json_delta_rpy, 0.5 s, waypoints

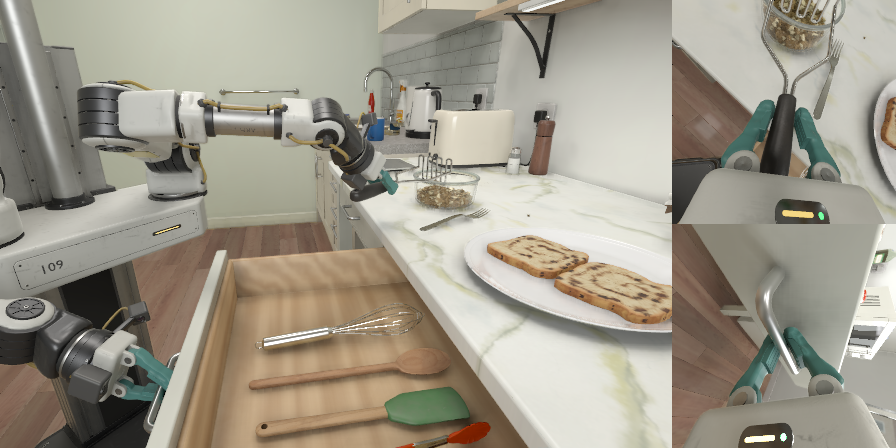R 458 -104 41, 80 46 -40, 29 28 91, 1. L 516 345 219, 17 75 -64, 98 -22 0, 21. Camera 840 -263 392, -55 76 -35, 81 58 -1

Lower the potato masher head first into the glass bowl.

{"right": {"position": {"x": -1.2, "y": -0.8, "z": 3.1}, "rotation": {"roll": -0.3, "pitch": -0.2, "yaw": 0.0}, "grip": 0.00}, "left": {"position": {"x": -0.5, "y": -0.1, "z": 0.7}, "rotation": {"roll": 0.1, "pitch": -0.1, "yaw": 0.0}, "grip": 0.00}}
